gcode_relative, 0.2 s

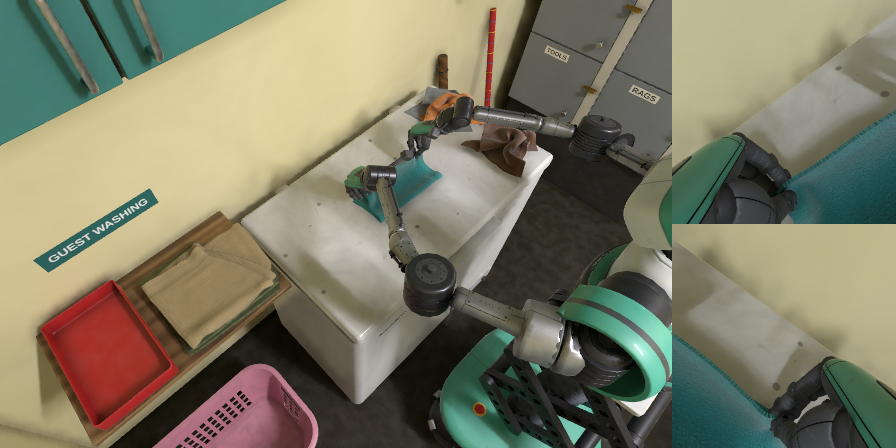R 693 -103 915, -6 13 -99, 99 10 -5, 0, tips 17 47 122, 24 55 127, 8 53 126, -12 47 122, -28 49 110. L 692 109 911, -6 -14 -99, -99 10 4, 0, tips 18 -49 121, 21 -59 126, 4 -49 123, -12 -48 122, -28 -50 109. Base. Camera 143 675 1906, 44 -35 -83, -67 -74 -4

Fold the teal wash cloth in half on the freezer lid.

T1 G91 G1 X10.7 Y0.1 Z-11.8
T2 G91 G1 X11.1 Y0.1 Z-11.2
